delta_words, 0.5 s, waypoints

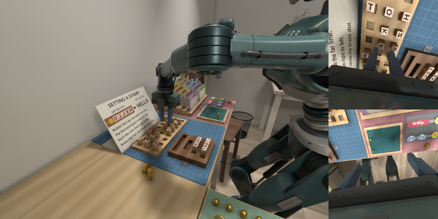R 273 156 791, 0 100 0, 38 0 92, 110. L 5 319 615, 0 100 -1, 88 -1 -47, 26. Base. Camera 387, 0 40 91, 100 1 0

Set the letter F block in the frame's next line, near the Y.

R right 0 L left 5 down 8 away 7 tipaway 1 B499500500
